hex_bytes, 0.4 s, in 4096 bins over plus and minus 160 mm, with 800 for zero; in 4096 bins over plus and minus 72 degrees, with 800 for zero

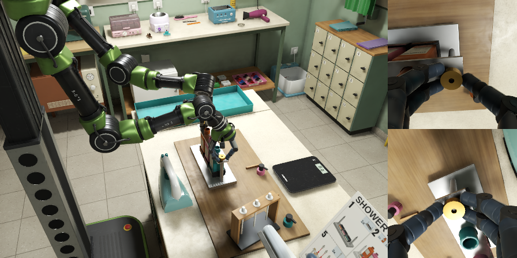R 83 838 956, 0 100 0, -100 0 2, 20, tips 0 -18 146, 12 18 146, -12 18 147. L 14 838 1188, 0 100 0, -12 0 99, 20, tips 0 19 145, 12 -18 147, -12 -17 147. Base. Camera 1006, -2 59 81, 100 3 0

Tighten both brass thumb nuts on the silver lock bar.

80480A8097FF7FBBCBFA680083E7DC8007F47F88007AF7E87F07F280E801807BCEF9F8007C07DD80081D7E38008137E9800800800
